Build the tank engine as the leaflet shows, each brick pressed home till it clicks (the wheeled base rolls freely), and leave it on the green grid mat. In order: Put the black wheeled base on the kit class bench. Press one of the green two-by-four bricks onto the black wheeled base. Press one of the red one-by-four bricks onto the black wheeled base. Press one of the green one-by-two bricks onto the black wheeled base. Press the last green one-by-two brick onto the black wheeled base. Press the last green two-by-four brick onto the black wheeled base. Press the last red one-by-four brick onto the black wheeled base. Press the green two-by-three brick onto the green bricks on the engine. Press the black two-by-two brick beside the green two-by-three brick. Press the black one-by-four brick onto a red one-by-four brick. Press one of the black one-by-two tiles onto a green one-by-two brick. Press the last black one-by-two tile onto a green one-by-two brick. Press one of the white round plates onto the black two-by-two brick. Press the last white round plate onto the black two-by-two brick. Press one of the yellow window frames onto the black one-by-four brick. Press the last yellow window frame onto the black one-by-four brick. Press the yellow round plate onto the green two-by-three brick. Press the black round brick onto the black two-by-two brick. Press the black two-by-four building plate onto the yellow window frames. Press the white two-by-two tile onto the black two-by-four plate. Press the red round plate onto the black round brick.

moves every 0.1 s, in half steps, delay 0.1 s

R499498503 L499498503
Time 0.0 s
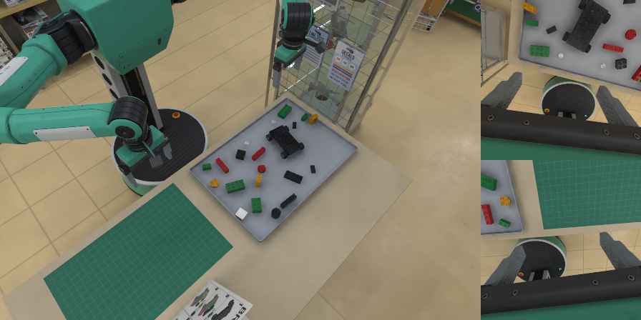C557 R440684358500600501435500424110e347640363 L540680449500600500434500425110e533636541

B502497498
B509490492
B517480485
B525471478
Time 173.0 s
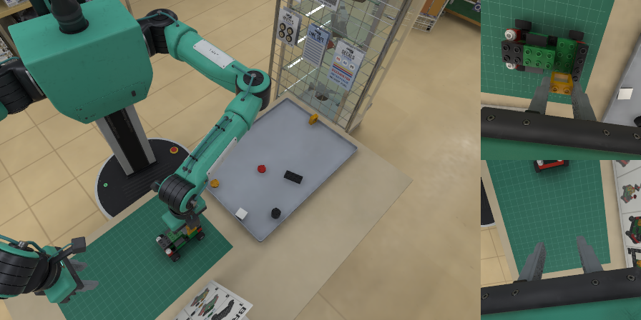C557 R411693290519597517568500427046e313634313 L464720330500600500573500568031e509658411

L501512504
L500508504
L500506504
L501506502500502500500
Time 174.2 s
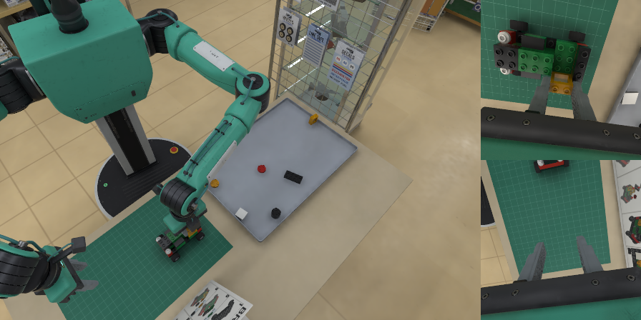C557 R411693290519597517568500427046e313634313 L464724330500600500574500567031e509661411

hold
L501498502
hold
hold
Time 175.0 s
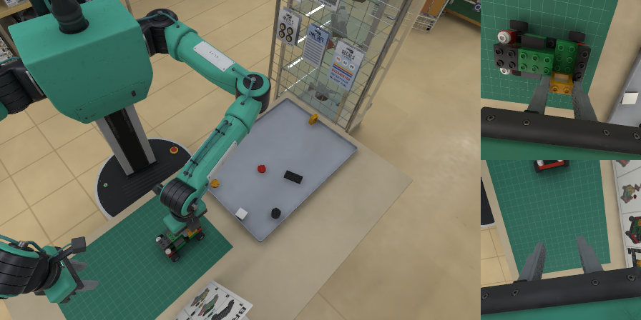C557 R411693290519597517568500427046e313634313 L464724330500600500574500567043e509661411

L499498503
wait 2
L501496504
L501474504
L504446505497498499500
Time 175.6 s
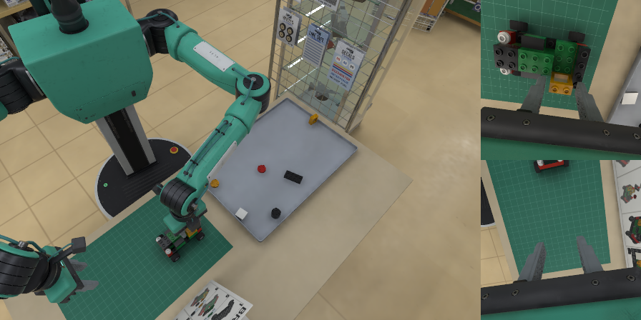C557 R411693290519597517568500427046e313634313 L464724330500600500574500567044e509661411

L528446534497482499500
L562466570500464500500e554484567
L586482593501450502500e569492593
Re508500499 L590492600501442502503e566496603
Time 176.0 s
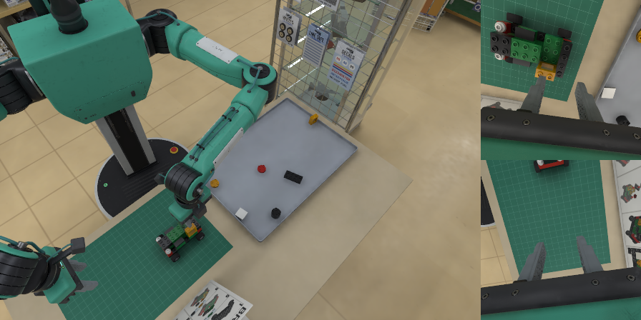C557 R411693290519597518568500427046e313633313 L471714337501600499564500577044e516656419

L590498600500436500500e559500608
Re507506497 L590498600502432499500e549500610
L590498600503428501500e544502612
Re506500500 L590502600501426502500e534504615
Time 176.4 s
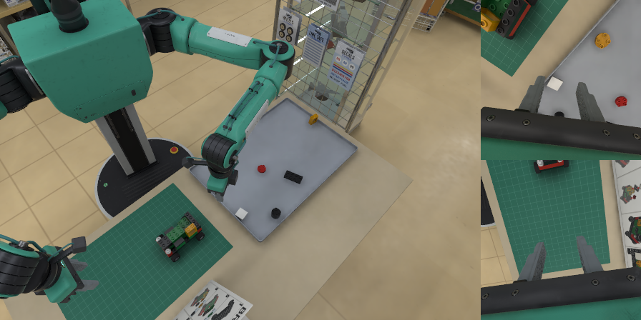C557 R411693290519597517568500427046e313633313 L490713359500600499521501598047e529655443

L590500600500424500500e527502618
L588502599502424499500e518506611
L586498595502424499500e510502608
L584502594500422500500e503502606
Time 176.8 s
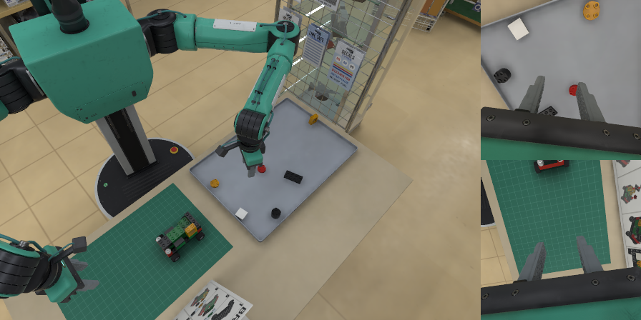C557 R411693290519597517568500427046e313633313 L510714380500600499465501593047e535656470

L584504594501422502500e496500600
L584502594501424502500
L586504595500424500500
L587506597502424499500
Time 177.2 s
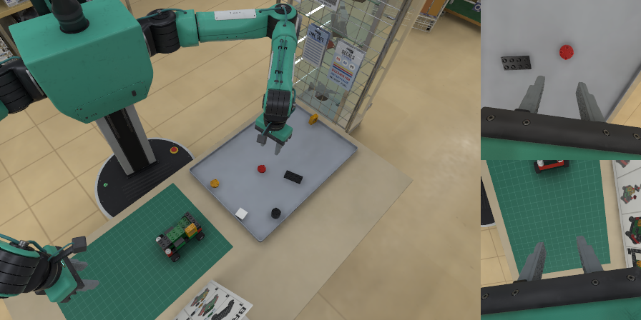C557 R411693290519597517568500427046e313633313 L529714401500600499418500557047e535656494

L587506597502426499500
L587508597500426500500
L585510598500430500500
L587510597502434499500
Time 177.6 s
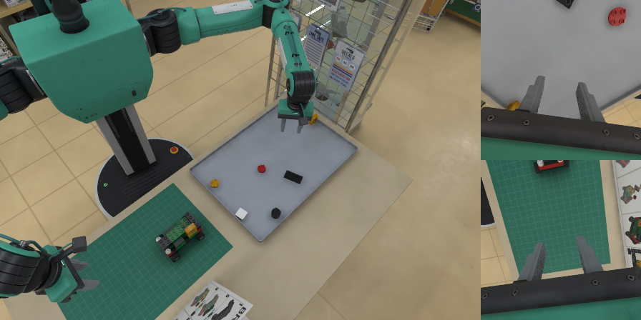C557 R411693290519597517568500427046e313633313 L548716422500600499400500503047e530657514

L586516595502438499500
L584520594500442500500
L570522580499454498500
L551526560501470497500
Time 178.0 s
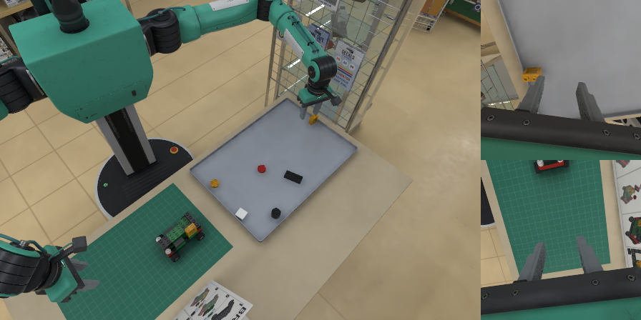C557 R412693290519597517568500427046e313633313 L568720444499600500410499456047e524658525

L528522534502484499500
L512516515
L502508506
L498500501
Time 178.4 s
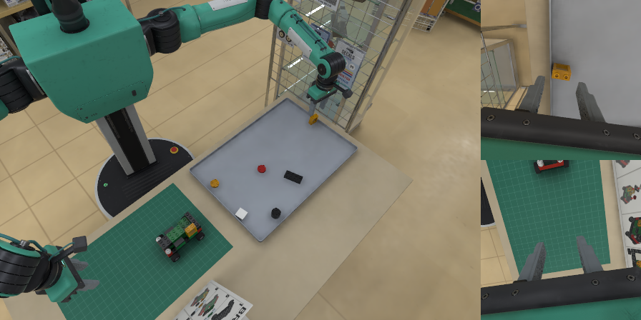C557 R412693290519597517568500427046e313633313 L576725453499600500418500443047e523658528

hold
hold
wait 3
L495498498
hold
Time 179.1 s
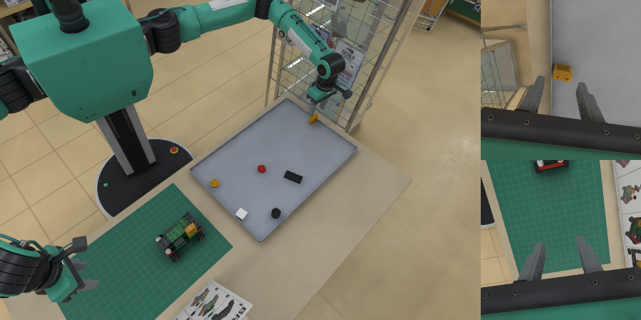C557 R412693290519597517568500427046e313633313 L576726453500600500418500443047e523658528

L496496500
hold
hold
L498506501
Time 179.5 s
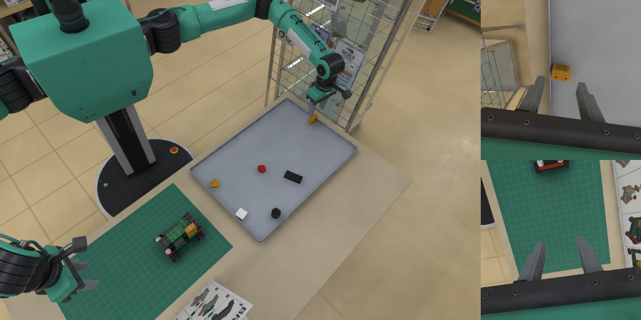C557 R412693290519597517568500427046e313633313 L575726452500600500418500443047e523658528

L498516501
L496532500
L496544500
L498536501
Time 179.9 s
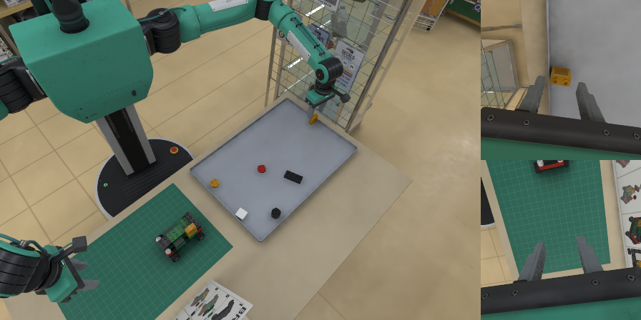C557 R412693290519597517568500427046e313633313 L575731452500600500418500443047e523659527

L498518501499502498460
L498506501499502498460
L498500501500500500460
hold
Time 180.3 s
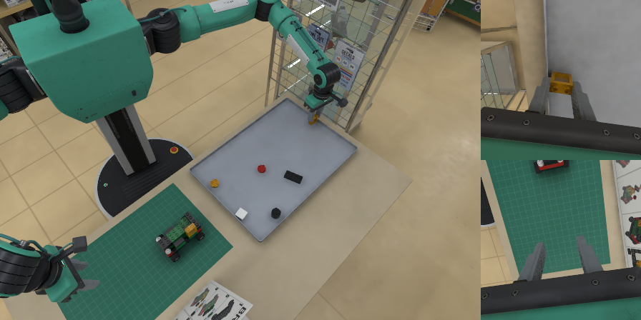C557 R412693290519597517568500427046e313633313 L575735452500600500417500444031e524659527

L498494501
L496476501
L492454495
L468434474500498500500
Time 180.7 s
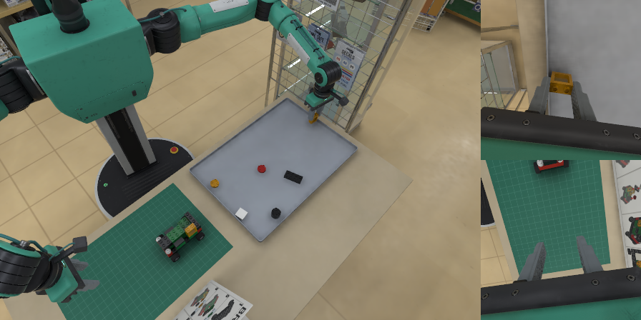C557 R412693290519597517568500427046e313633313 L575732452500600500417500444031e523659527

L442422450
L421430430500498500500
Re504504499 L412446418500496500500e518492463
L406460414e524490452
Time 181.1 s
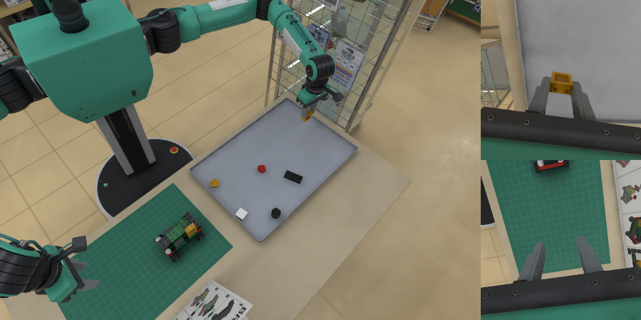C557 R411693290519597517568500427046e313633313 L562718440501600500418500442031e524658526

L404466413500498500500e525492443
L401474412499496503500e527496432
L403476411499496503500e528496423
L403480411500496500500e526490413
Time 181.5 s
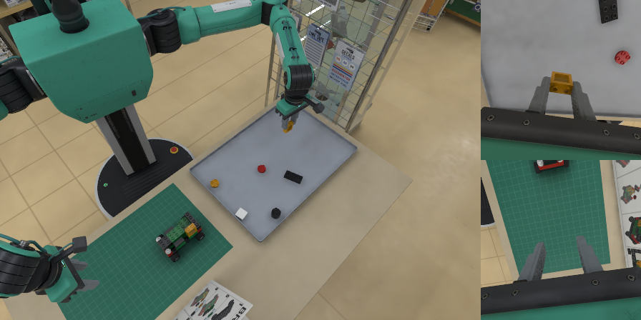C557 R412693290519597517568500427046e313633313 L541711420500600500420500440031e529656514

L401484410500496500500
L401486410
L401488412498496501500
L403490411498496501500
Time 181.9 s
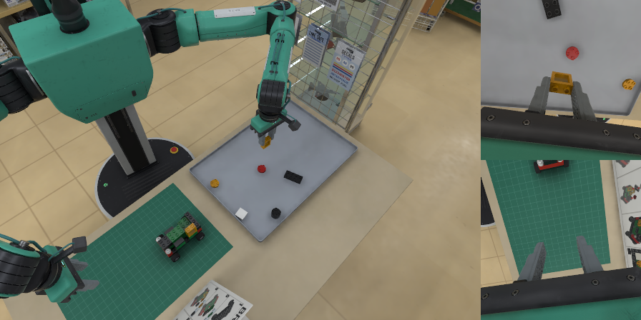C557 R411693290519597517568500427046e313633313 L520708400500600500422501438031e535655494

L403490411498496501500e502488383
L403492411
L401492412500496500500
L401496412
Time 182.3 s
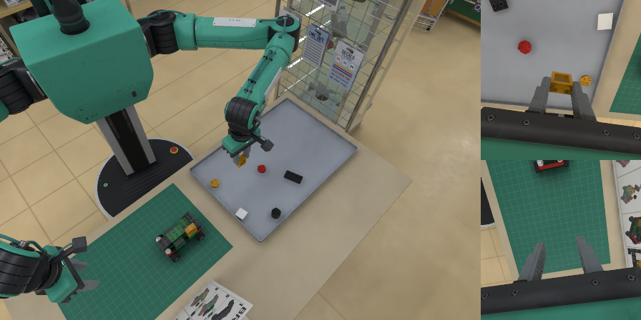C557 R411693290519597517568500427046e313634313 L499707380500600500424500435031e535653469

L403498411498496501500e466494374
L403500411
L404502413498498501500
L407506416498498501500
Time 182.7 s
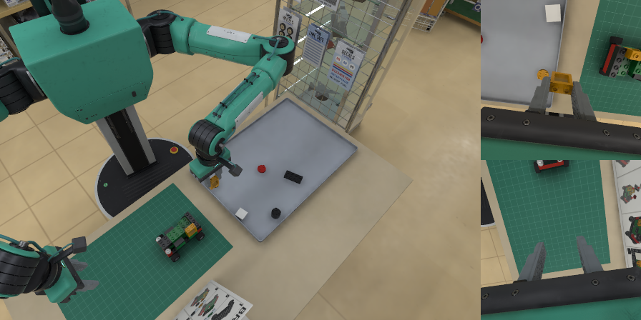C557 R411693290519597517568500427046e313634313 L478707360500600500425501433031e528652441

L414508422498498501500e442504400
L428508436498498501500e447504420
L444510449498498501500e454506438
L460512464
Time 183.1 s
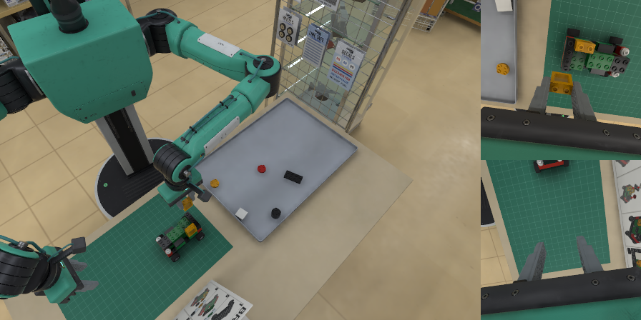C557 R411693290519597517568500427046e313633313 L460709343500600501427500432031e516652419

L476512477
L490510491
L498508501
L501504502
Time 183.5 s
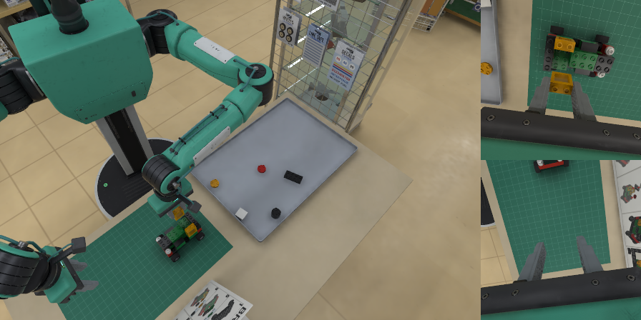C557 R411693290519597517568500427046e313633313 L455712338500600500427500432031e511654413

hold
hold
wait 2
L501498504
L503498507
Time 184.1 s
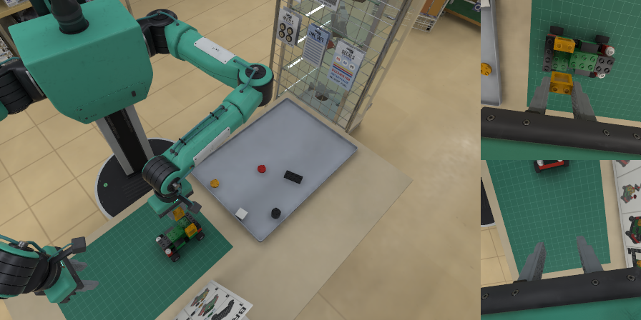C557 R411693290519597517568500427046e313633313 L455712338500600500427500432031e511654413

hold
hold
L501498502
hold
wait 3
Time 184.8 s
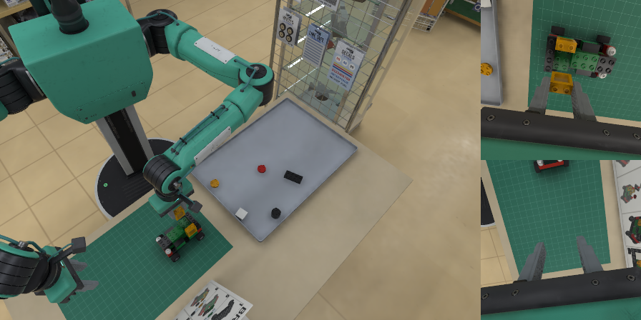C557 R411693290519597517568500427046e313633313 L456712339500600500427500432031e511654413

hold
L501514504
L501528504
L501530502
L501524502
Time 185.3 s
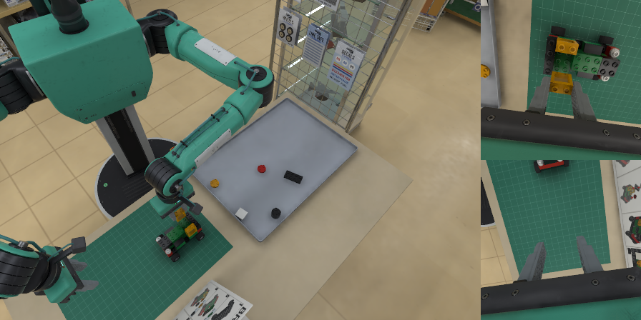C557 R411693290519597517568500427046e313633313 L456716339500600500427500432031e511656413

L500522504
L501520504
L503514501
L503510501
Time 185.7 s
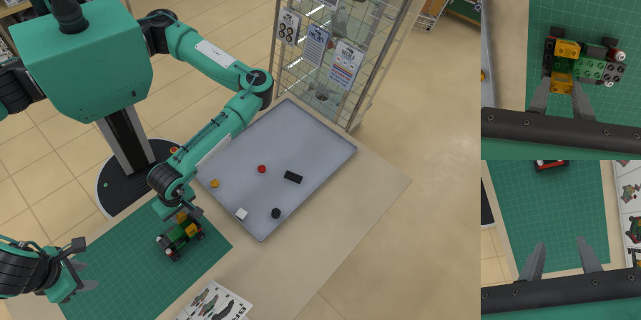C557 R411693290519597517568500427046e313633313 L456721339500600500427500432031e511659413

L501508504
L501506504
L501506502
L501510502
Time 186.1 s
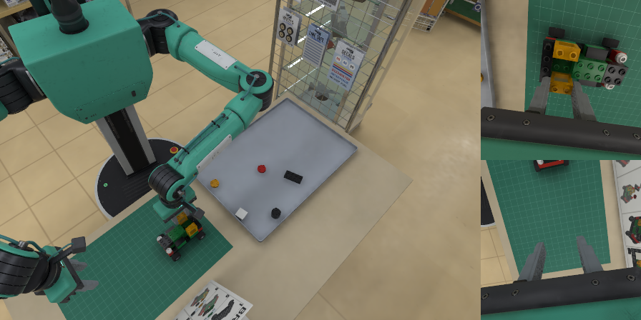C557 R411693290519597517568500427046e313633313 L456723339500600500427500432031e511660413

L501514502
L501516502
L501518504
hold
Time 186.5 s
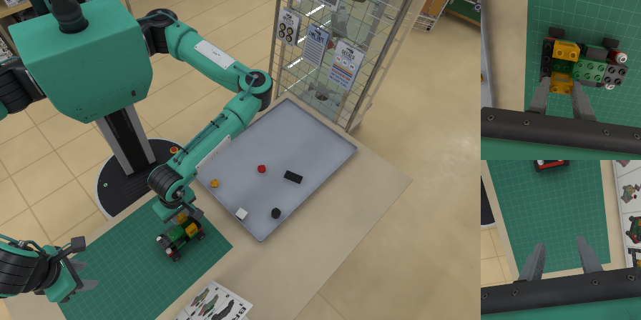C557 R411693290519597517568500427046e313633313 L456723339500600500427500432031e511661413

L501514504
L501510504e500498500
L501508504e500498500
hold
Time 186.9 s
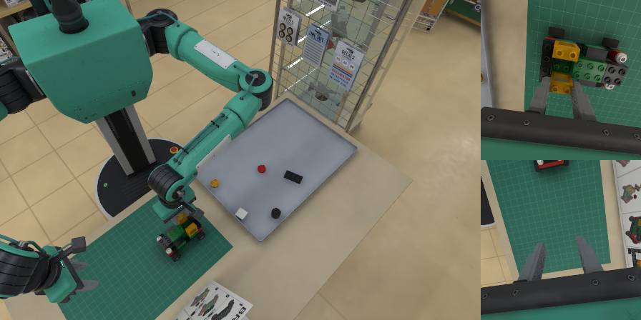C557 R411693290519597517568500427046e313633313 L456723339500600500427500432031e511660413

hold
hold
hold
L501504504
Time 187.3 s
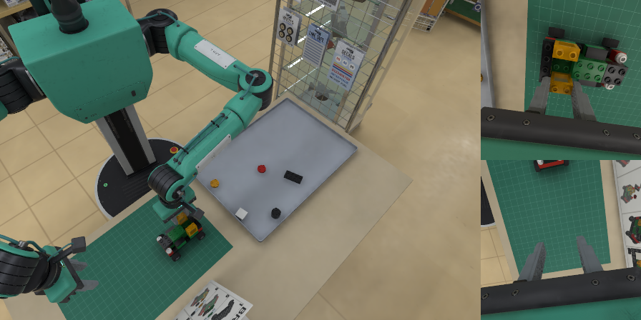C557 R411693290519597517568500427046e313633313 L456723339500600500427500432031e511660413

L501498504
L501496502
L501494502
hold
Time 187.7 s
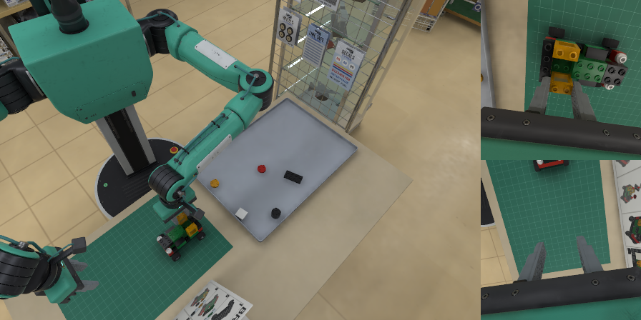C557 R411693290519597517568500427046e313633313 L456723339500600500427500432031e511660413

hold
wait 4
L502498506500502500500
L505500507
L504502505500502500500
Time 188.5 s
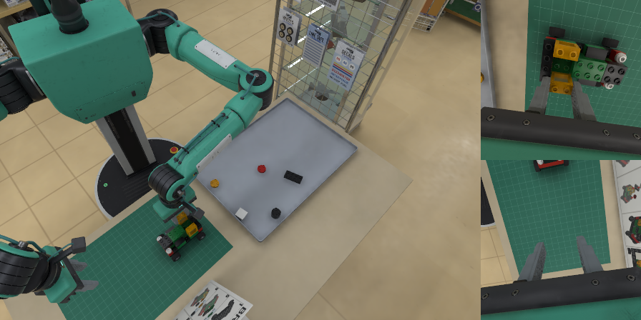C557 R411693290519597517568500427046e313633313 L456722339500600500426500432031e511659413

L501504502
L499506503
L499508503
L501510502
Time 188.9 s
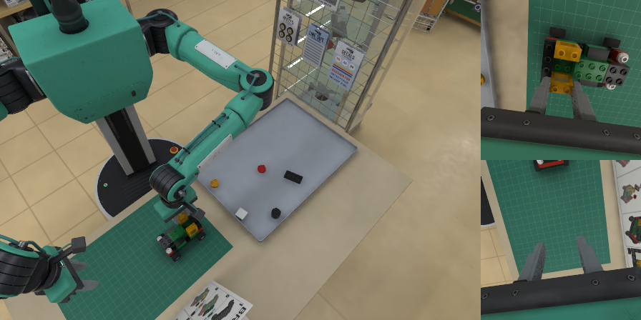C557 R411693290519597517568500427046e313633313 L457723339500600500426500433031e511660414

L501512502
hold
L501508504
L501504504
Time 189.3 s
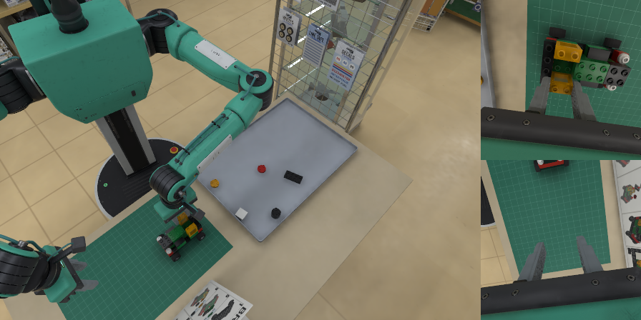C557 R411693290519597517568500427046e313633313 L456724339500600500426500433031e511660413

L501500504
hold
hold
L501500504500500500513
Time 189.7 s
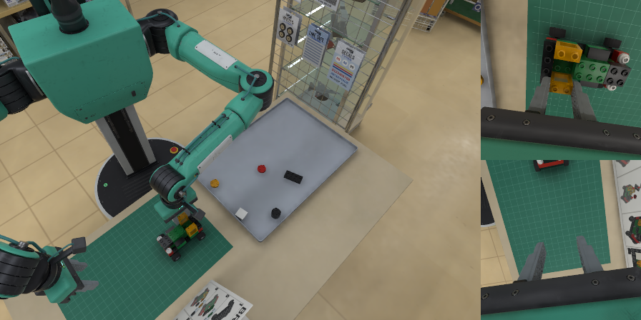C557 R411693290519597517568500427046e313633313 L457724339500600500426500433031e511660414

hold
L499500503
hold
L499496503
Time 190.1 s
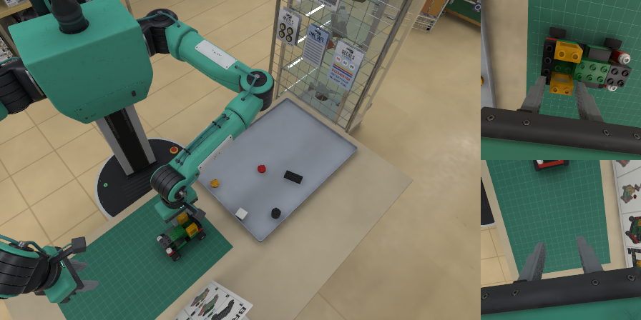C557 R411693290519597517568500427046e313633313 L457724339500600500426500433044e511661414

L501488502
L501474504
L504444509500506500500
L509420518500516500500
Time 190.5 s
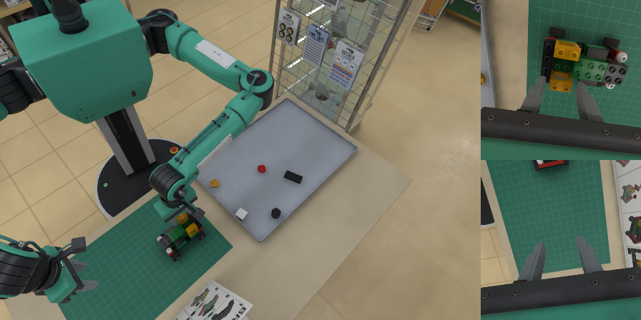C557 R411693290519597517568500427046e313633313 L457722339500600500426500433044e512659414

L524436544499540498500e530468538
L539470573500564500500e546480562
L544492579500576500500
L542504576500578500503
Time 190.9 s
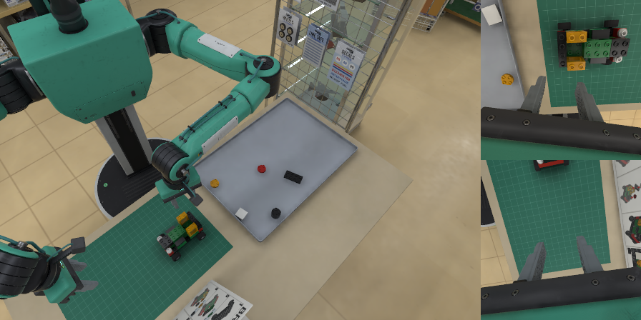C557 R411693290519597517568500427046e313633313 L461709348500600500410500457044e518653422

L538510569502578499500
L534516566502578499500
L534524564502578499500e528510560
L535530563500576500500
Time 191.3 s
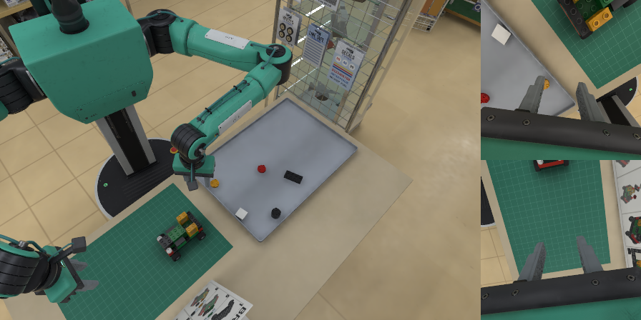C557 R411693290519597517568500427046e313633313 L470712364500600500401500516047e526655437

L532540560500576500500
L528550556502574499500
L522556539502562499500
L513554523500546500500e503520518
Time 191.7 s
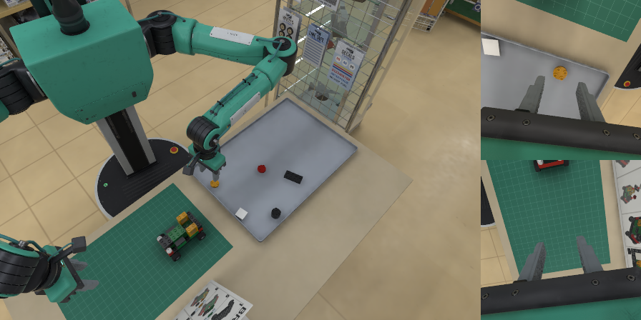C557 R411693290519597517568500427046e313634314 L477721377500600500426500568047e532659451

L504540511500528500500
L500522504499512498500
L500510504499504498500
hold
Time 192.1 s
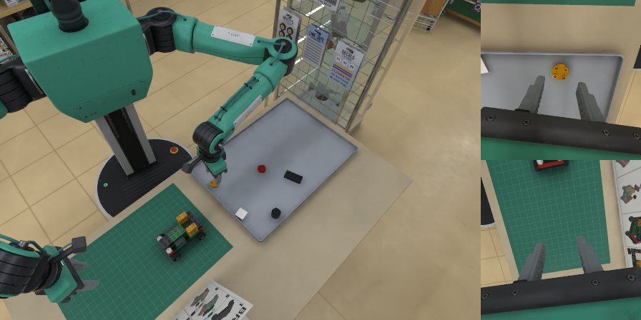C557 R411693290519597517568500427046e313633313 L478730380500600500444500583047e532662454

hold
hold
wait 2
L498498501
L497498499
